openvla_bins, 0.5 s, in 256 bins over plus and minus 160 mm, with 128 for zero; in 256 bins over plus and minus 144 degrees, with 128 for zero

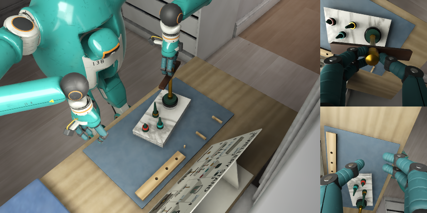R -214 97 907, 2 64 77, -89 -34 30, 32, tips 0 -25 145, 12 24 147, -12 24 146. L 40 -142 1072, 2 63 78, 38 -72 58, 15, tips 0 16 145, 12 -16 146, -12 -16 146. Base. Camera 980, -2 -63 -77

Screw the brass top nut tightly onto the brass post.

128 128 128 128 128 128 66 128 128 128 128 128 128 128 128 128 128 128 127 128 124 123 42 128 144 135 128 113 133 128 115 132 128 128 128
